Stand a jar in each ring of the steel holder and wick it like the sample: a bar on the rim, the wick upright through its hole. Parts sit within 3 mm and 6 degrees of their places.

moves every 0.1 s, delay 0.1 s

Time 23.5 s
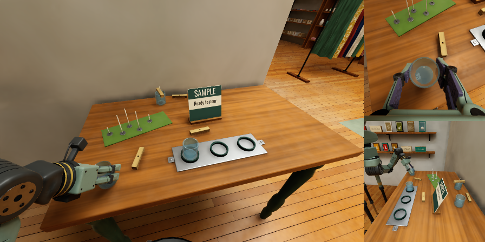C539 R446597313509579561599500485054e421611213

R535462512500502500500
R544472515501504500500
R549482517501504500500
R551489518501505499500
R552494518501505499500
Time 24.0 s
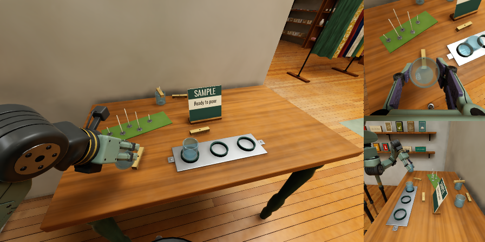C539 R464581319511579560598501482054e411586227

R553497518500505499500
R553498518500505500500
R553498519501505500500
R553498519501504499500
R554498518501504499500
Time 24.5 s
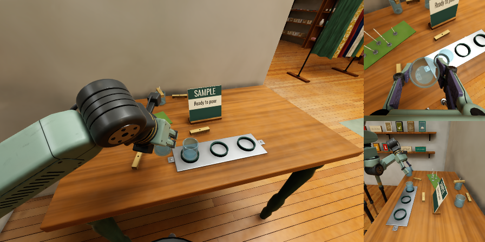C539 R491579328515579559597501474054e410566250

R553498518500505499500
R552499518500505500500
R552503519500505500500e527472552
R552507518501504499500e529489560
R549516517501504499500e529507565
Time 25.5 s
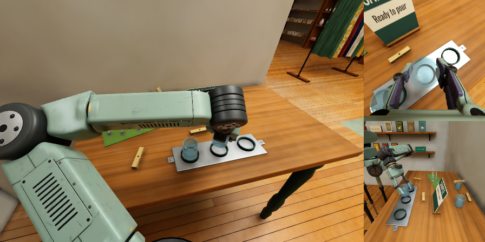C539 R538590344523579557593501462054e435548300

R500509500
R499505500
R500502500
hold
hold
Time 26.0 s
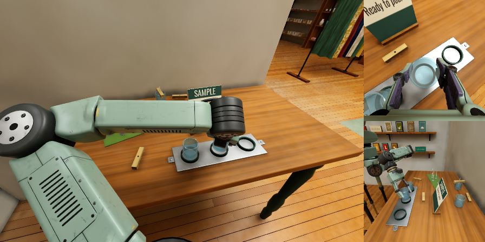C539 R539595344523579557593500462054e435550302

hold
R499503500
R499507501
R500509501
R500509500
R500508499
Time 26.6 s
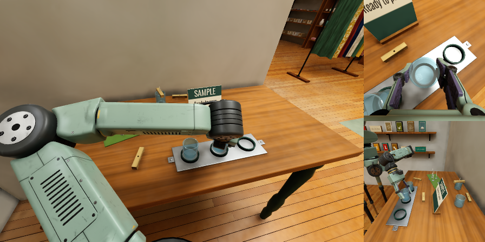C539 R539597345523579557593500462054e435551302

R500506500
R500503500
hold
hold
R500500500500500500515
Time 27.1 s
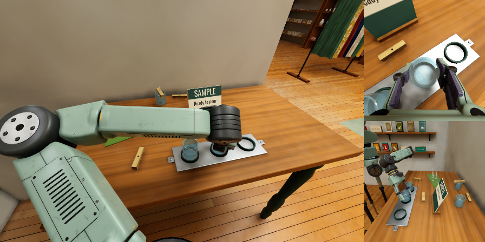C539 R539600345523579557593500462054e435552302

hold
hold
hold
hold
hold
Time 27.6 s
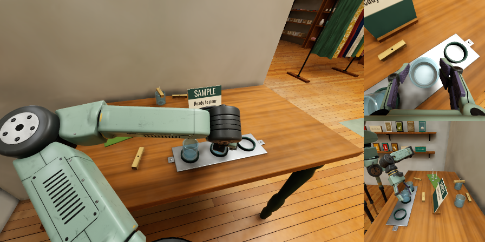C539 R539600345523579557593500462069e435552302

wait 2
R500488500
R500474500
R500457500
R500448501501501500509
R499443503501503500500
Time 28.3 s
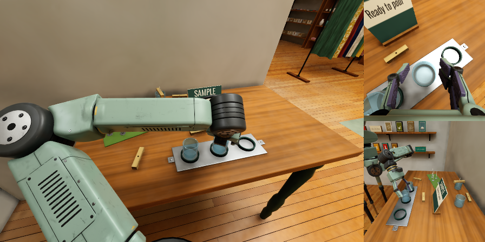C539 R539593345523579557593500462069e435548301

R498444508501505499500e502501503
R494450520501506499500e502515512
R490459532501507499500e501517512
R485474544502508499500e499518509
R483487551502508499500
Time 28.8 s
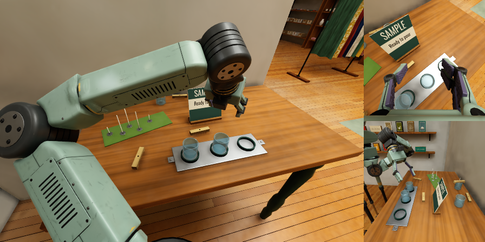C539 R537564352529578556589500454078e436549302

R482497555502507499500
R481499556503507499500e500515506
R482499554503508499500e501512506
R481498554503508499500e506512511
R481499556502508499500
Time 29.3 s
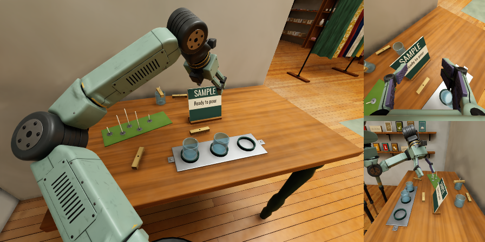C539 R528560379538576553581500442078e436557306

R481500556502507498500
R482500555503507498500
R483502554503507499500
R485512551502507499500
R487525547502507499500
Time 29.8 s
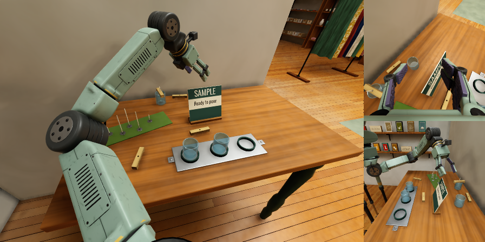C539 R519559404547573550573499432078e444563315

R493541533502506499500
R499549519502505499500
R502550510
R502541505501501500500
R502527501
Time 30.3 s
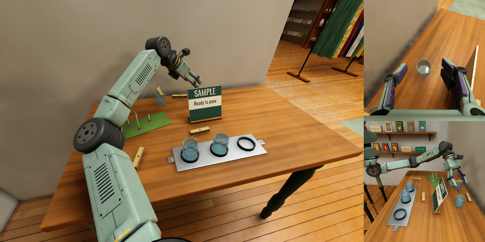C539 R515579422554571545564500424078e448575321

R502517500
R501509500
R501505501
hold
hold
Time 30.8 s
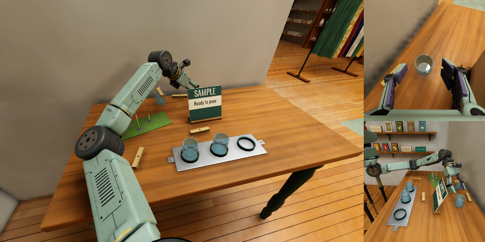C539 R516588423554571546564500423078e447580320

hold
R505509504
R510519509
R515528512
R515530513500500500487
R512523511
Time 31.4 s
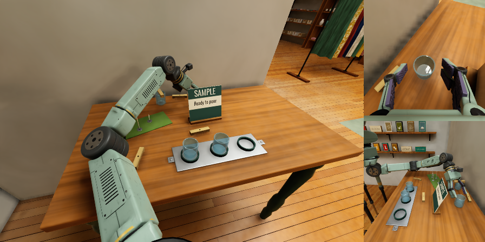C539 R520594426554571545564500423078e449583322

R507514506
R503506503
R501502501
hold
R500500500500500500483
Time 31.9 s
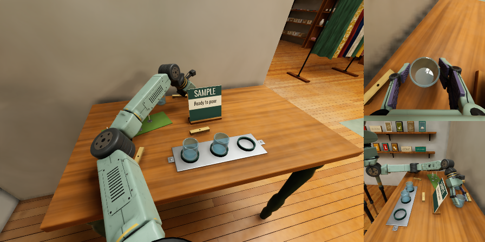C539 R523601429554571545564500423065e453586324

hold
hold
hold
hold
hold
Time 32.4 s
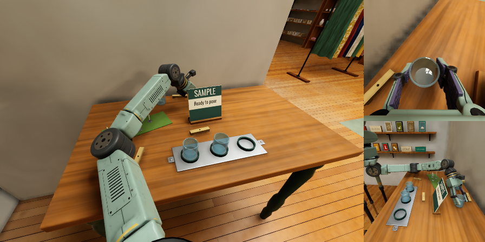C539 R523601429554571545564500423054e453586324

R500500500500500500493
R500500500500500500504
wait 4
R500488499
R501475499e504489503
R502458498
R503450496500499500500
R504444493500497500500
R506446489500497500500
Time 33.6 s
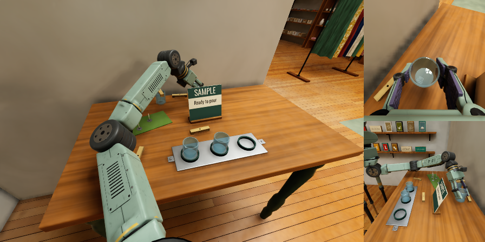C539 R524586428554571546565500424054e455577325

R509449483500496500500
R513453477500495500500
R517461469500495500500
R521470463500495500500
R524484457500495500500e488490491
